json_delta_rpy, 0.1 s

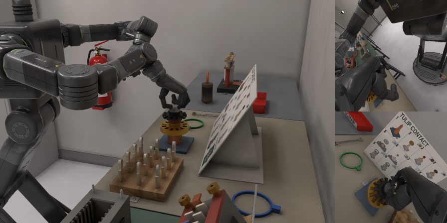R 526 -92 1038, -1 -1 -100, 100 8 -1, 7, tips 18 31 106, 18 62 108, 6 43 68, -10 41 59, -22 41 54. L 342 80 1103, 0 0 -100, 51 86 0, 29, tips 16 -16 107, 16 -78 108, 6 -43 74, -10 -40 66, -21 -39 59. Base. Camera 554 -1136 1430, -5 93 -36, 100 5 -1

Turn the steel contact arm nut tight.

{"right": {"position": {"x": 0.0, "y": 0.1, "z": 0.4}, "rotation": {"roll": 0.0, "pitch": 0.3, "yaw": 10.1}, "little": {"little_x": -0.1, "little_y": -0.1, "little_z": 1.0}}}
